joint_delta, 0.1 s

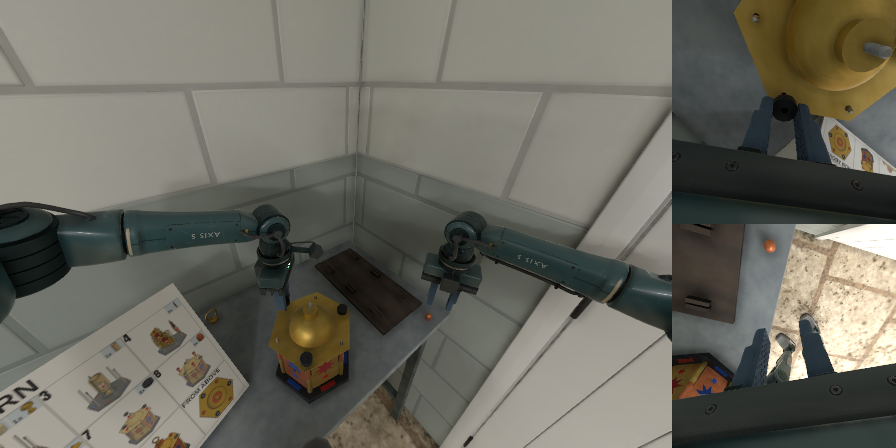R joints 70 53 -76 96 -102 89 70, 479 -283 162, 0 0 -100, -48 -88 0, 31. L joints 94 24 -107 86 -85 75 144, 499 93 178, 0 0 -100, -99 13 0, 23. Torso joints 489. Base. Camera 119 -6 619, 85 -6 -53, -7 -100 0

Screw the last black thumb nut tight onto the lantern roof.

L497501499499498497499490 B500500500
